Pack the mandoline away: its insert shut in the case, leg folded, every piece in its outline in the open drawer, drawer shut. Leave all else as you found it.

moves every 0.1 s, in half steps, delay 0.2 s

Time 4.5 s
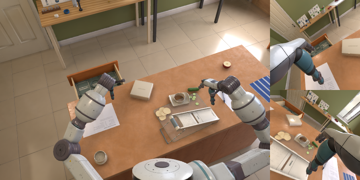C553 R609808471500600501463499593119t521486652i530630654m506630655e685815378 L446807484500600500537500407119t522514652i530370654m506370654e395802374

hold
R500494500 L500494500e505506503
R500482500e498490502 L500480500e514510508
R500466498502500500500e496478503 L502462498e522504510
R502450498e498464500 L502446498502500502500e526490508
R502438498e500446498 L502436498e528478507
R502430498500500502500e502434498 L502428498e530468509
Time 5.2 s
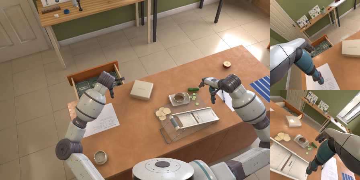C553 R609803471500600501463499593119t521486652i530630654m506630655e685813378 L446801484500600500537500407119t522514652i530370654m506370654e398803375

R500442498e503442495 L502440498e525466504
R500452498e503450493 L500452498500500502500e520468499
R500456500502500500500e503452491 L500456500e519466495
R500454500e504446489 L500454500e521462492
R500456498e506442487 L502454498e523462492
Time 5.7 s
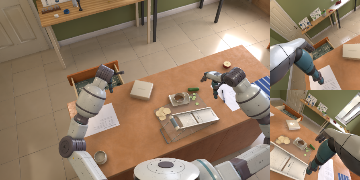C553 R609788471499600502463498593119t521486652i530630654m506630655e685799378 L446785483499600502537502407119t522514652i530370654m506370654e404795376

R500456498e506438487 L502458498e525464490
R500460500e509432482 L500462500e529466489
R500464502e510424478 L498466502e532468486
R498478502498500500500e513414471 L501482504498500500500e536476484
R499492504e514422473 L499502504498500498500e534494488
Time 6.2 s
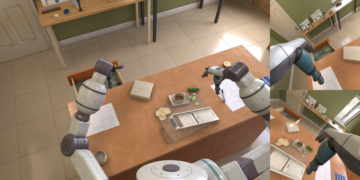C553 R609777471499600502463498593119t521486652i530630654m506630655e687783374 L446774483499600502537502407119t522514652i530370654m506370654e410786374

R501506504498500500500e507456485 L499518504498500498500e524514496
R499512504e502494498 L499522504
R497504505500500500500e495510507
Re500508502
hold
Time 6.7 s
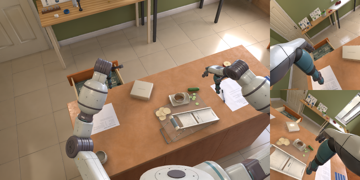C553 R609777471500600500463500593119t521486652i530630654m506630655e690767369 L446777484500600499537499407119t522514652i530370654m506370654e417786372

hold
R500496498
R498498502
R494506503e498506502
R492508503500500502500e495514507
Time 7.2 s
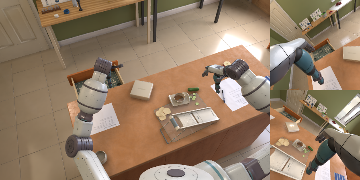C553 R608776471500600501463499593119t521486652i530630654m506630655e689768369 L446774484500600501537501407119t522514652i530370654m506370654e417785373

R488508502e495514507
R486512502500500502500e497508505
R480516501503500504500e493516509
R476514504e495518509
R472522505501500504500
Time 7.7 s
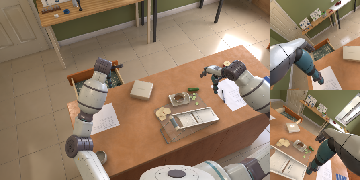C553 R606779472499600501463499593119t521486652i530630654m506630655e689769370 L446775484500600500537500407119t522514652i530370654m506370654e417784372

R467516508503500504500
R463516506503500504500e487518518
R456520504503498506500e489516516
R452520502505498505500e489514516
R445522501503496506500e485518521
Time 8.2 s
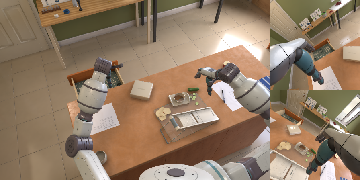C553 R598784473496600502463496593119t521486652i530630654m506630655e686775374 L446775484500600500537500407119t522514652i530370654m506370654e417785373

R442518504505496505500e484516523
R438514503505496505500e482514525
R433518499505494503500e479514530
R431510498505494505500e477510530
R426508496507494505500e477506530
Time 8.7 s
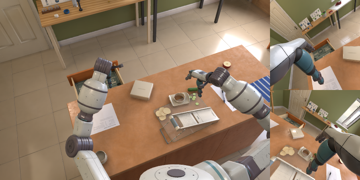C553 R583789474492599506460491591119t521486652i530630654m506630655e682779380 L446775484500600500537500407119t522514652i530370654m506370654e417785372

R426508494507494505500e477504530
R426508493507492503500e475502533
R425504491507492503500e475500533
R425502489507490503500e473496533
R429500488507490503500e475494531
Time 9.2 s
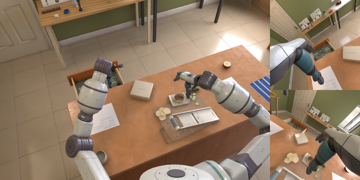C553 R564790473488599510455485588119t521486652i530630654m506630655e676781388 L446775484500600500537500407119t522514652i530370654m506370654e417785372

R431498486507492503500e475490531
R434498485507492503500e476488528
R438498484506492501500e475488529
R445496485506492501500e478486524
R449496485506492501500e479486522
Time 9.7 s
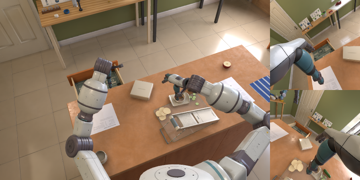C553 R547791470486598515449480584119t521486652i530630654m506630655e669780397 L446775484500600500537500407119t522514652i530370654m506370654e417785373

R453498484506492501500e481486520
R459496485506494501500e483486517
R465496486504496501500e486486515
R470498489502496502500e488488512
R476500492502496500500e490490512
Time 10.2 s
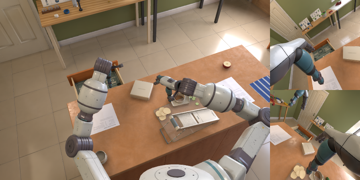C553 R534789467485597519444476579119t521486652i530630654m506630655e664776402 L446774484500600500537500407119t522514652i530370654m506370654e417784372

R483498493502496500500e493492507
R489500494502498500500e495496505
R493498497e498496502
hold
hold
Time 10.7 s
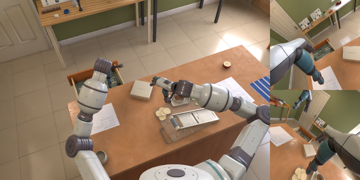C553 R529789465485597521442474577119t521486652i530630654m506630655e661774405 L446775484500600500537500407119t522514652i530370654m506370654e417785372

hold
hold
hold
B500501500
B500503499
B500507499
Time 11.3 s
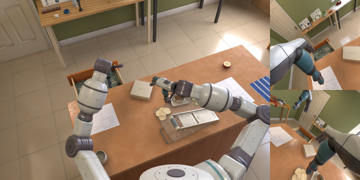C553 R529789465485597521442474577119t521486652i530630654m506630655e661774405 L446775484500600500537500407119t522514652i530370654m506370654e417785372

B500511498
B500515497
B501518496
B501521496
B501524496
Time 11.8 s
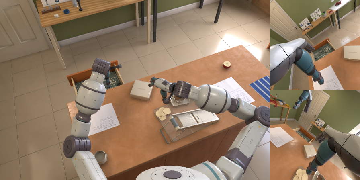C553 R526789463485597521443474578119t521486652i530630654m506630655e658774403 L443775483500600500537500407119t522514652i530370654m506370654e414785372

R498500500 B500527495
B500530494
B501532493
B501534493
B501537493
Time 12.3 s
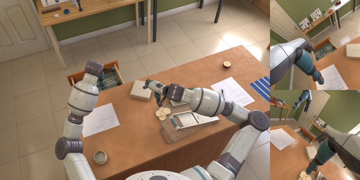C553 R517789459485597521444474579119t521486652i530630654m506630655e648774397 L434775480500600500535500406119t522514652i530370654m506370654e403785369

B501539493
B501540492
B501540492
B501541491
B501542491
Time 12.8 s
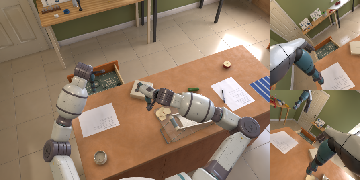C553 R503789453486597521446474580119t521486652i530630654m506630655e633774387 L421775476500600500533500405119t522514652i530370654m506370654e388785366

B501543491
B501543492
B501542492
B501541492
B501539492
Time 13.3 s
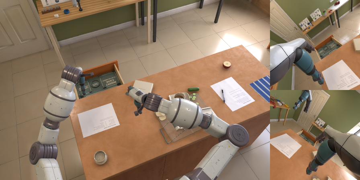C553 R488789446486597522448474582119t521486652i530630654m506630655e616774377 L407775472500600500530500404119t522514652i530370654m506370654e371785363

B501538493
B501536493
B501535493
B501532493
B501530494
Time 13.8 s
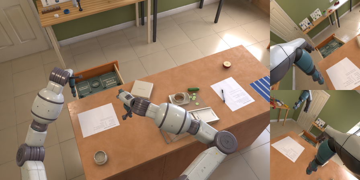C553 R474789440487597522451474583119t521486652i530630654m506630655e600774368 L393775468500600500527500404119t522514652i530370654m506370654e354785361

B501527495
B501524496
B500521496
B500518496
B500514497
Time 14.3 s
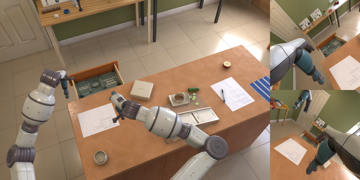C553 R463789437487597522452474584119t521486652i530630654m506630655e588774361 L383775466500600500525500403119t522514652i530370654m506370654e342785359

B501511498
B500507499
hold
B500501499
B501503497
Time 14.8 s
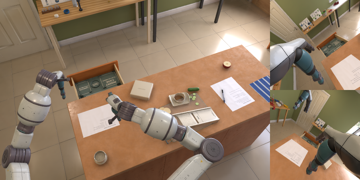C553 R459789435488597523453474584119t521486652i530630654m506630655e582774358 L379775465500600500524500403119t522514652i530370654m506370654e336785359

B501505494
B501508491
B501510488
B502513486
B502515483
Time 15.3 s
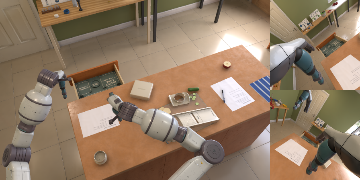C553 R460789435488597523455474585119t521486652i530630654m506630655e582774356 L381775466500600500523500403119t522514652i530370654m506370654e336785360

B502517480
B502519477
B503521475
B504523473
B504525470
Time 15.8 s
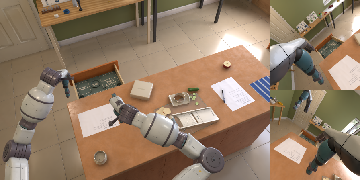C553 R464789432489597523460474588119t521486652i530630654m506630655e580774346 L387775469500600500516500401119t522514652i530370654m506370654e334785366

B504527468
B505529466
B505531464
B505532461
B505534459
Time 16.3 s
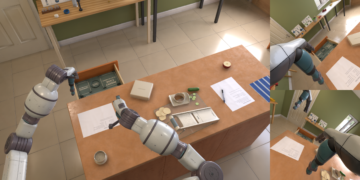C553 R469789428492597525470474592119t521486652i530630654m506630655e575774330 L396775473500600500505500400119t522514652i530370654m506370654e333785376

B506535458
B506537457
B507538455
B507539453
B507540452
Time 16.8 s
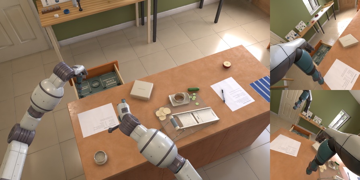C553 R475789421496597526484474595119t521486652i530630654m506630655e566774310 L410775476500600500491500400119t522514652i530370654m506370654e333785389

B507541451
B507542451
B507542450
B507543449
B507543448
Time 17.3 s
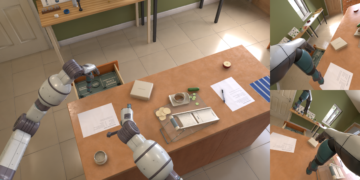C553 R481789412500597526500474597119t521486652i530630654m506630655e552774287 L426774478500600500474500404119t522514652i530370654m506370654e335785405

B508543448
B508543449
B508544449
B507544448
B507543448
